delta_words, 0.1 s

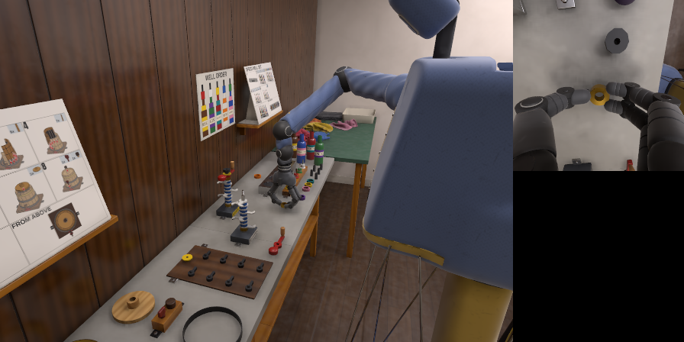R 120 715 1384, 0 100 -1, 86 -1 -50, 21, tips 0 -24 158, 15 20 160, -15 20 160. Base. Camera 736, 0 36 93, 100 1 0

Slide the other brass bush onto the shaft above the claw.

R left 9 up 37 near 12 tipaway 0 close 15t500502499i500498499m500498499
